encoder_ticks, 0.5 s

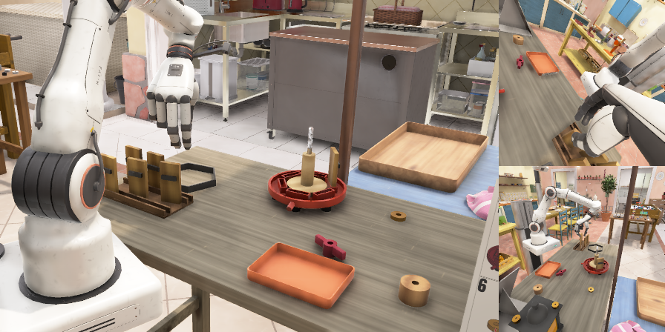R joints -40 25 86 -54 132 124, 439 261 179, 2 -1 -100, -67 -74 -1, 26, tips 21 43 176, 34 90 178, 9 90 178, -14 57 94, -31 56 84. Torso joints 461. Base. Camera -152 -791 589, 56 74 -37, 80 -59 2
1594,2337,3026,1430,3555,3459,26,21,43,176,34,90,178,9,90,178,-14,57,94,-31,56,84,461,0,0,2048

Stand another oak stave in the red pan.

1581,2339,3075,1576,3480,3634,26,21,43,176,34,90,178,9,90,178,-14,57,94,-30,56,84,461,0,0,2048
